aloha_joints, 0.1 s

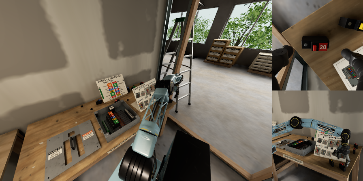R joints 82 66 -20 44 24 78 -133, 105 -902 102, 9 7 -99, 80 59 11, 103, tips 0 -64 176, 30 124 157, 0 62 178, -30 123 159. Torso joints 526. Base. Camera -13 127 836, 44 -70 -56, -84 -53 0
[1.424, 1.149, -0.355, 0.760, 0.420, 1.356, -2.329, 0.68, 0.000, -0.064, 0.176, 0.030, 0.124, 0.157, 0.000, 0.062, 0.178, -0.030, 0.123, 0.159, 0.526, 0.000, 0.000, 0.000]

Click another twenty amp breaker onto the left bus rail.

[1.425, 1.157, -0.353, 0.748, 0.418, 1.347, -2.335, 0.68, 0.000, -0.065, 0.176, 0.030, 0.124, 0.157, 0.000, 0.062, 0.178, -0.030, 0.125, 0.156, 0.526, 0.000, 0.000, 0.000]
